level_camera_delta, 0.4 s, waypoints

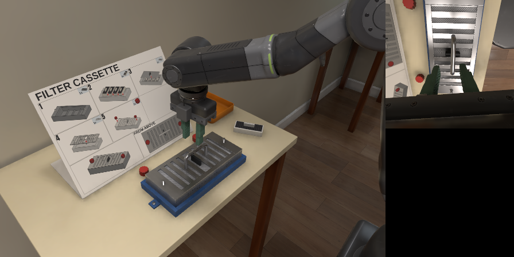R 0 504 633, -1 100 0, 78 1 -63, 34. Base. Camera 1496, 0 60 80, 100 0 0

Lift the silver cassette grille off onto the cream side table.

R509507500500512500500 B500500500
